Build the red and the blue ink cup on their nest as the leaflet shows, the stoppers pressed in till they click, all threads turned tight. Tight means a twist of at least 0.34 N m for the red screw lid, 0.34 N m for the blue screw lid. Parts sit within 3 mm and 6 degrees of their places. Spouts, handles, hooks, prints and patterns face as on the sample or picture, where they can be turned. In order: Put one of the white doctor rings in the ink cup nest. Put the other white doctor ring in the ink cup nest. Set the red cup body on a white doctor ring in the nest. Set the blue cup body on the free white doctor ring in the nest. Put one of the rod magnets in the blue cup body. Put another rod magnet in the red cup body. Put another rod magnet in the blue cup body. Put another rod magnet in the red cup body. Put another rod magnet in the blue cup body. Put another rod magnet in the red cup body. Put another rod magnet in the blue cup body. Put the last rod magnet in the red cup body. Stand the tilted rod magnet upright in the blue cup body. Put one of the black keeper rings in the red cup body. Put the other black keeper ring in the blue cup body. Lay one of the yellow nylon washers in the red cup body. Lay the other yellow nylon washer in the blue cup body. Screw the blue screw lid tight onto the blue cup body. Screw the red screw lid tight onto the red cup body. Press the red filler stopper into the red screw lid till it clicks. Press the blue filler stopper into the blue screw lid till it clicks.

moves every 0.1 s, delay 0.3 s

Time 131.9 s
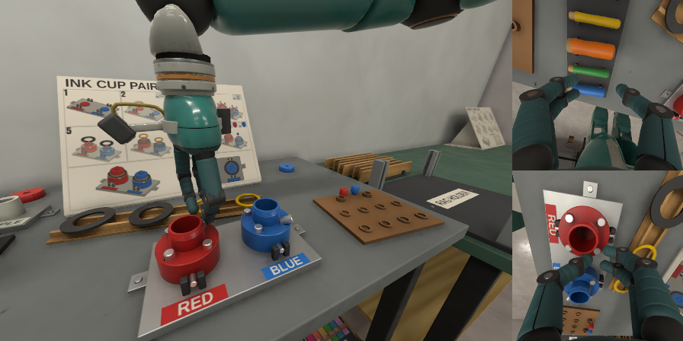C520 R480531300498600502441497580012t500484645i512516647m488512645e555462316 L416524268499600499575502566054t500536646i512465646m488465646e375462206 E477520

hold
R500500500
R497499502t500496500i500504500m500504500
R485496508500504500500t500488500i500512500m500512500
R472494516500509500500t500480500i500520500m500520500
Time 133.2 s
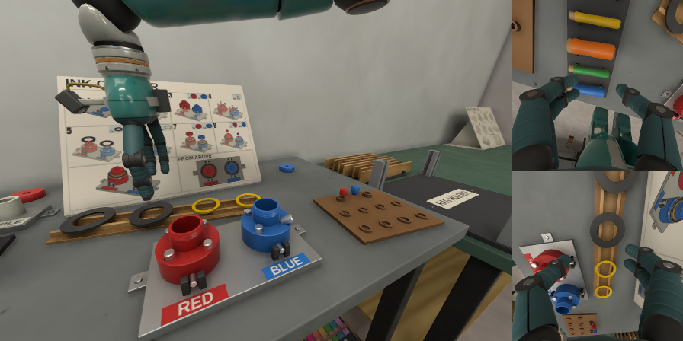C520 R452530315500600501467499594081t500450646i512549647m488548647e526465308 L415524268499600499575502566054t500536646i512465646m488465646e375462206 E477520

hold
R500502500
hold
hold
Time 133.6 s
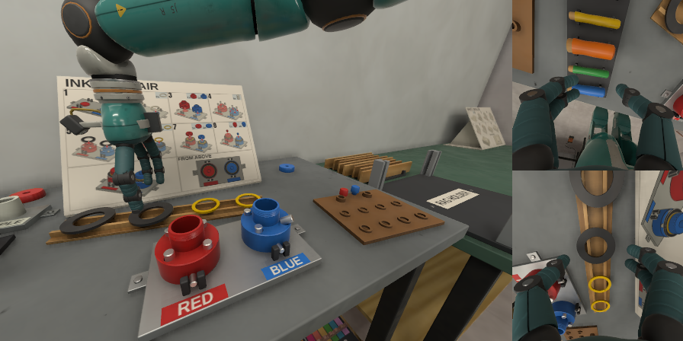C520 R449537317500600501471499596083t500450646i512550647m488549647e523468306 L416524268499600499575502566054t500536646i512465646m488465646e375462206 E477520

R501506499
R501511498
R501515498
R501515498
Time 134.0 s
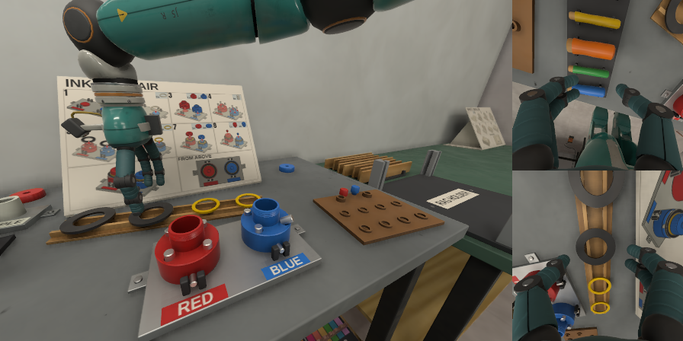C520 R449538317499600502471498596083t500450646i512550647m488549647e523469306 L415524268499600499575502566054t500536646i512465646m488465646e375462206 E477520

R501513499
R500511500
R500510500
R500509500
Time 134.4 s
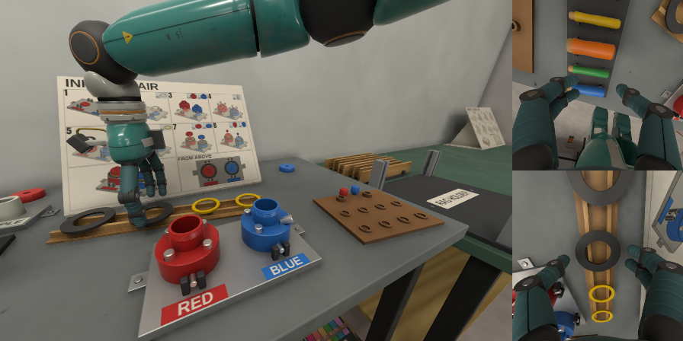C520 R449544316499600501471498596083t500450646i512550647m488549647e524472306 L415524268499600499575502566054t500536646i512465646m488465646e375462206 E477520

hold
hold
R500500500
hold
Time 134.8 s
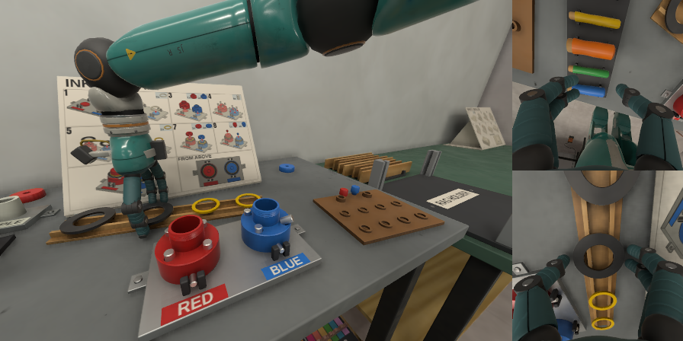C520 R449548316499600501471498596083t500450646i512550647m488549647e523474306 L415524268499600499575502566054t500536646i512465646m488465646e375462206 E477520

Rt500505500i500496500m500496500
Rt500506500i500495500m500495500
Ri500495500
Ri500495500m500495500
Ri500495500m500495500
Ri500495500m500495500
Rt500497500i500495500m500501500
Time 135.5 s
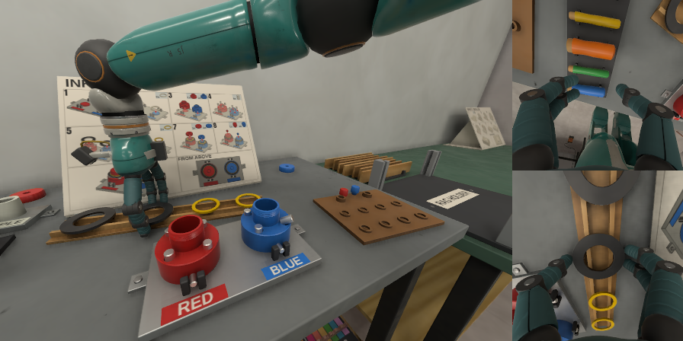C520 R449548316499600501471498596073t500455646i512545646m488545647e523474306 L415524268499600499575502566054t500536646i512465646m488465646e375462206 E477520

Rt500500499i500499500m500499500
Rt500505500i500498500m500497500
Rt500509500i500495500m500494500
Rt500510499i500493499m500493499
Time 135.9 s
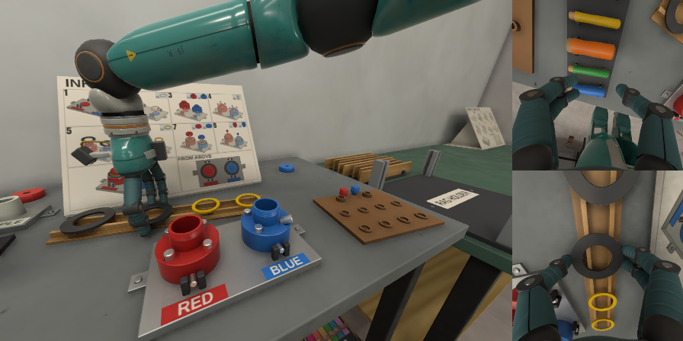C520 R449548316499600501471498596071t500454646i512542647m488542647e523474306 L415524268499600499575502566054t500536646i512465646m488465646e375462206 E477520

hold
Rt500509499i500491499m500492499
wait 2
R500500500501500500500t500505500i500496500m500496500
R500501500502499500500t500500499i500501500m500501500
Rt500498500i500502500m500502500
Rt500497500i500503500m500503500
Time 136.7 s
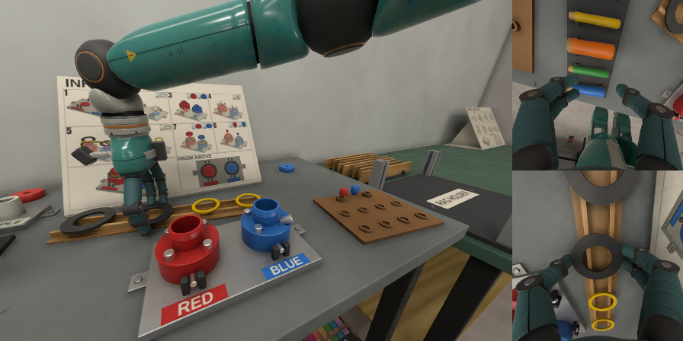C520 R449548316499600502471498596068t500456645i512540646m488541647e523474306 L415524268499600499575502566054t500536646i512465646m488465646e375462206 E477520

R500500500501500500500t500496500i500504500m500504500
R500498499502500501500t500495500i500506500m500506500
R500494499502501501500t500498500
R501488500
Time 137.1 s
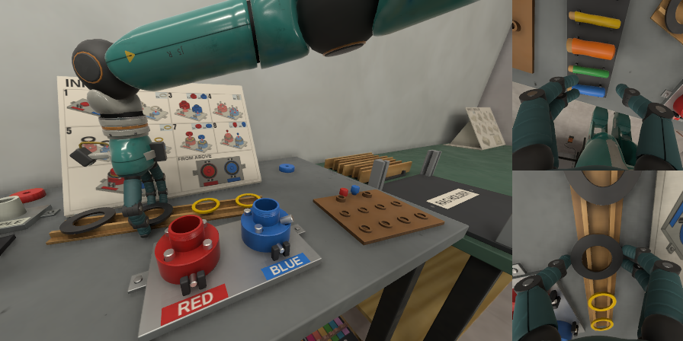C520 R449548316499600504470496595074t500452645i512543646m488544647e523474306 L415524268499600499575502566054t500536646i512465646m488465646e375462206 E477520

R501477499501501500500
R501470499i500501500
R501479500
R501493500
